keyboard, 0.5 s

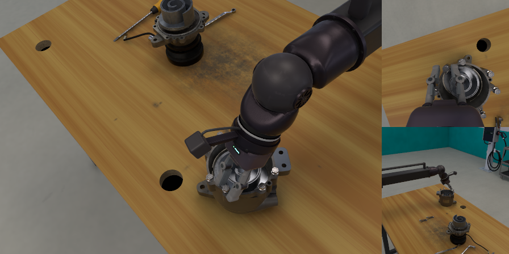R -6 500 239, -40 87 -29, -47 7 88, 22. Camera 628, -11 81 58, 99 13 0

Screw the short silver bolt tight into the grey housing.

> k2 e4 l1 x12
